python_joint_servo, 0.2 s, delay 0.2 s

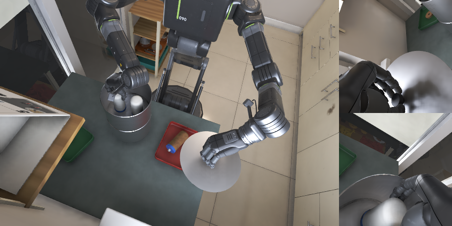R joints 106 15 -120 73 100 -106 159, 507 -181 264, 0 0 -100, -32 -95 0, 44, tips 11 17 124, 25 76 125, 7 76 125, -10 43 56, -22 42 51. L joints 78 29 -37 52 77 -81 -61, 662 254 362, 30 3 -95, -37 93 -9, 16, tips 14 -32 124, 21 -62 125, 4 -63 124, -12 -59 122, -28 -61 109. Torso joints 387. Base. Camera 925 129 1028, -48 -8 -87, -33 94 9
right.servo_j([1.854, 0.254, -2.088, 1.265, 1.751, -1.853, 2.777])
right.gripper.move(0.044)
right.move_thumb(0.011, 0.017, 0.124)
right.move_index(0.025, 0.076, 0.125)
right.move_middle(0.007, 0.076, 0.125)
right.move_ring(-0.010, 0.043, 0.056)
right.move_little(-0.022, 0.042, 0.051)
left.servo_j([1.356, 0.504, -0.645, 0.907, 1.345, -1.419, -1.065])
left.gripper.move(0.016)
left.move_thumb(0.014, -0.032, 0.124)
left.move_index(0.021, -0.062, 0.125)
left.move_middle(0.004, -0.063, 0.124)
left.move_ring(-0.012, -0.059, 0.122)
left.move_little(-0.028, -0.061, 0.109)
torso.move(0.387)
base.move(0.000, 0.000, 0.000)

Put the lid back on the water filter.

right.servo_j([1.843, 0.237, -2.089, 1.209, 1.805, -1.880, 2.842])
right.gripper.move(0.028)
right.move_thumb(0.022, 0.043, 0.118)
right.move_index(0.022, 0.063, 0.123)
right.move_middle(0.005, 0.061, 0.121)
right.move_ring(-0.011, 0.043, 0.056)
left.servo_j([1.357, 0.505, -0.645, 0.911, 1.346, -1.421, -1.062])
left.gripper.move(0.001)
left.move_thumb(0.015, -0.046, 0.119)
left.move_index(0.021, -0.054, 0.122)
left.move_middle(0.005, -0.058, 0.122)
